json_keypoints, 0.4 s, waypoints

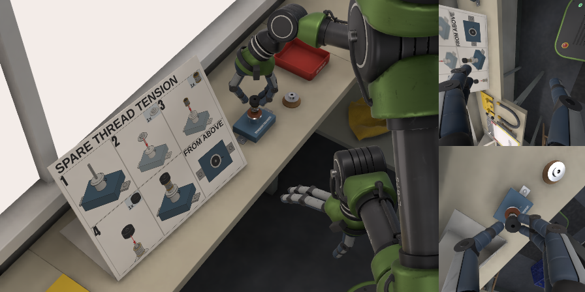R 553 -67 103, 0 0 -100, -72 -70 0, 23, tips 0 -22 145, 12 18 147, -12 18 147. L 200 184 188, 57 0 -82, -82 0 -57, 126, tips 0 75 145, 12 -74 147, -12 -74 147. Base. Camera -194 878 1349, 44 -48 -76, -76 -65 -2
{"right": {"points": [553.0, -67.3, 223.3, 568.1, -52.0, 103.3, 537.1, -82.1, 103.3], "thumb": [0.0, -22.1, 145.3], "index": [11.5, 18.0, 146.7], "middle": [-11.5, 18.5, 147.3]}, "left": {"points": [131.4, 184.2, 286.2, 140.1, 184.0, 146.0, 259.9, 184.1, 229.5], "thumb": [0.0, 75.2, 145.4], "index": [11.5, -74.1, 146.5], "middle": [-11.5, -74.1, 146.5]}, "base": [0.0, 0.0, 0.000]}

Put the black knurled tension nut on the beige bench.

{"right": {"points": [553.3, -66.3, 223.2, 560.8, -57.8, 103.2, 545.3, -74.9, 103.2], "thumb": [0.0, -8.3, 140.9], "index": [11.5, 9.4, 143.6], "middle": [-11.5, 7.2, 143.2]}, "left": {"points": [131.4, 184.5, 286.1, 140.3, 184.3, 145.9, 260.0, 184.4, 229.6]}, "base": [-0.1, 0.1, 0.000]}
